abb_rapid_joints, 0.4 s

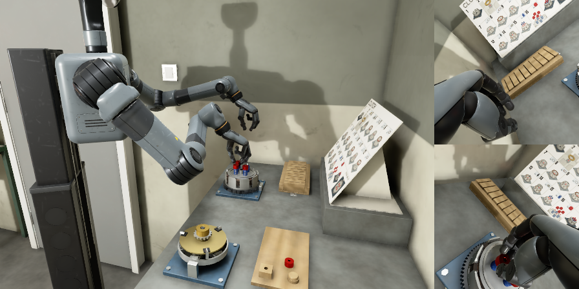R joints 38 10 -62 96 2 -98 84, 520 75 120, 0 2 -100, 97 -25 -1, 15, tips 16 32 123, 25 64 124, 6 63 124, -14 42 56. L joints 29 54 -23 104 60 -68 4, 625 255 204, 0 1 -100, -86 51 0, 13, tips 17 -32 124, 25 -62 124, 6 -61 124, -13 -40 66. Torso joints 715. Base. Camera 194 -963 524, 22 93 -30, 97 -23 -1
T_ROB_R: MoveAbsJ [38.1,10.0,-61.9,95.9,1.7,-97.9,84.4], vmax, fine, tool0;
T_ROB_R: g_MoveTo 15.3;
T_ROB_R: Set_thumb [15.9,31.8,123.2];
T_ROB_R: Set_index [25.0,63.7,124.2];
T_ROB_R: Set_middle [5.6,63.3,124.2];
T_ROB_R: Set_ring [-13.5,42.4,56.4];
T_ROB_L: MoveAbsJ [29.2,54.2,-23.3,104.0,59.8,-67.9,4.1], vmax, fine, tool0;
T_ROB_L: g_MoveTo 12.8;
T_ROB_L: Set_thumb [16.8,-32.1,123.6];
T_ROB_L: Set_index [24.8,-61.6,124.3];
T_ROB_L: Set_middle [5.6,-61.4,124.3];
T_ROB_L: Set_ring [-13.1,-39.8,66.4];
Set_torso [715.0];
Set_base [0.0,0.0,0.0];

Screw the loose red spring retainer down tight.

T_ROB_R: MoveAbsJ [40.2,24.3,-62.6,106.5,17.4,-75.5,54.2], vmax, fine, tool0;
T_ROB_R: g_MoveTo 18.4;
T_ROB_R: Set_thumb [15.9,30.8,123.2];
T_ROB_R: Set_index [25.0,65.7,124.2];
T_ROB_R: Set_middle [5.6,65.3,124.2];
T_ROB_R: Set_ring [-13.5,41.1,56.8];
T_ROB_L: MoveAbsJ [29.2,54.2,-23.1,103.8,60.1,-67.9,3.8], vmax, fine, tool0;
T_ROB_L: g_MoveTo 12.9;
T_ROB_L: Set_thumb [16.9,-32.2,123.6];
T_ROB_L: Set_index [24.6,-61.6,124.3];
T_ROB_L: Set_middle [5.6,-61.3,124.2];
T_ROB_L: Set_ring [-13.3,-39.8,66.0];
Set_base [0.0,-0.1,0.0];
